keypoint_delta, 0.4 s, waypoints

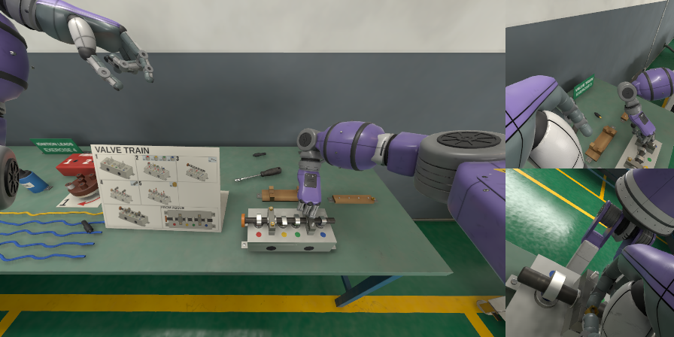R 175 468 311, 0 100 -4, -16 -4 -99, 0, tips 17 36 105, 19 56 108, 6 44 69, -10 40 61. L -224 87 345, 49 77 -40, -64 0 -77, 25, tips 15 -19 125, 15 -75 125, 6 -43 74, -10 -40 66. Base. Head 0 42. Camera 576, 0 67 74, 100 0 0

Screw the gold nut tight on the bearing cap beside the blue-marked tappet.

R505500501507500499475500507t501507496i501491495m500500496r500500497 L500500500503500504498500497t500500500i500500500m500500500r500500500 B500500500 E500500
